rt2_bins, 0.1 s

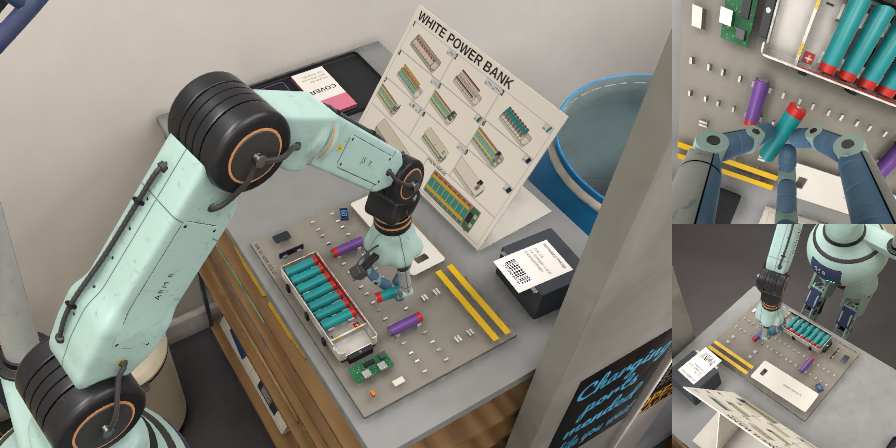R 483 76 70, 3 -10 -99, 15 98 -9, 14, tips 0 -19 146, 10 9 143, -9 9 143. Base. Camera 40 -531 1062, 32 59 -74, 88 -48 0

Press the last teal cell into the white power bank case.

0 124 127 128 132 127 101 255 128 128 128 128 128 128 128 128 128 128 128 128
